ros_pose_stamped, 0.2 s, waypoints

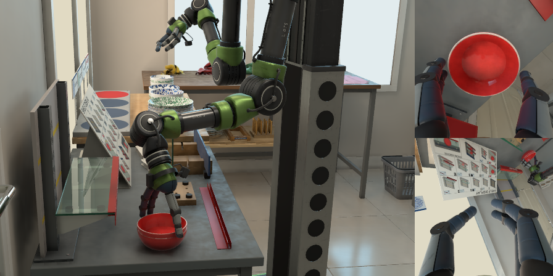R 275 -431 365, 64 55 -54, -46 83 31, 25, tips 0 -22 145, 12 21 146, -12 20 146. L 457 353 21, 0 0 -100, -35 94 0, 126, tips 0 75 145, 12 -74 147, -12 -74 146. Base. Camera 730 1550 591, -30 -91 -28, -95 30 2
right_pose: {position: {x: 0.2746, y: -0.4308, z: 0.3650}, orientation: {x: -0.149, y: 0.863, z: 0.249, w: 0.413}}
right_gripper: {position: 0.0251}
right_thumb: {thumb_x: 0.0000, thumb_y: -0.0215, thumb_z: 0.1452}
right_index: {index_x: 0.0115, index_y: 0.0210, index_z: 0.1463}
right_middle: {middle_x: -0.0115, middle_y: 0.0203, middle_z: 0.1461}
left_pose: {position: {x: 0.4565, y: 0.3526, z: 0.0209}, orientation: {x: -0.179, y: 0.984, z: 0.001, w: 0.002}}
left_gripper: {position: 0.1261}
left_thumb: {thumb_x: 0.0000, thumb_y: 0.0755, thumb_z: 0.1452}
left_index: {index_x: 0.0115, index_y: -0.0741, index_z: 0.1468}
left_middle: {middle_x: -0.0115, middle_y: -0.0743, middle_z: 0.1464}
base: {forward: 0.0000, left: 0.0000, turn_left: 0.000}

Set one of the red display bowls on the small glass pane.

right_gripper: {position: 0.0253}
right_thumb: {thumb_x: 0.0000, thumb_y: -0.0217, thumb_z: 0.1453}
right_index: {index_x: 0.0115, index_y: 0.0211, index_z: 0.1462}
right_middle: {middle_x: -0.0115, middle_y: 0.0204, middle_z: 0.1460}
left_pose: {position: {x: 0.4564, y: 0.3530, z: 0.0207}, orientation: {x: -0.179, y: 0.984, z: 0.001, w: 0.002}}
left_gripper: {position: 0.1217}
left_thumb: {thumb_x: 0.0000, thumb_y: 0.0680, thumb_z: 0.1452}
left_index: {index_x: 0.0115, index_y: -0.0676, index_z: 0.1468}
left_middle: {middle_x: -0.0115, middle_y: -0.0674, middle_z: 0.1464}
base: {forward: 0.0000, left: -0.0001, turn_left: 0.000}
